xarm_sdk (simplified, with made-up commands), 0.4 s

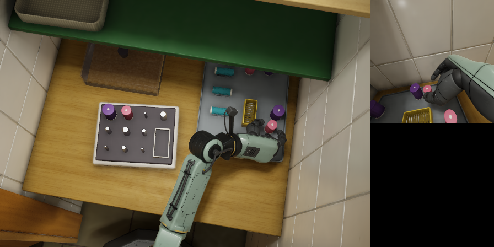R 683 -17 946, 70 5 -71, 6 -100 0, 26, tips 20 25 149, 20 88 150, 8 52 90, -13 48 79. Base. Camera 261 -8 2273, 21 15 -97, 57 -82 0
arm.set_servo_cartesian([683.1, -17.4, 945.6, -179.9, -44.9, 3.6])
arm.set_gripper_position(193)
arm.move_thumb(19.6, 24.7, 148.8)
arm.move_index(20.0, 87.7, 150.3)
arm.move_middle(7.8, 52.4, 89.6)
arm.move_ring(-13.4, 47.9, 79.4)
base.move(0.0, 0.0, 0.0)

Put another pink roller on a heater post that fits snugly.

arm.set_servo_cartesian([698.1, -17.3, 913.8, -179.9, -44.9, 3.6])
arm.set_gripper_position(173)
arm.move_thumb(19.6, 27.7, 148.8)
arm.move_index(20.0, 84.7, 150.3)
arm.move_middle(8.0, 52.5, 89.7)
arm.move_ring(-13.4, 48.5, 79.1)
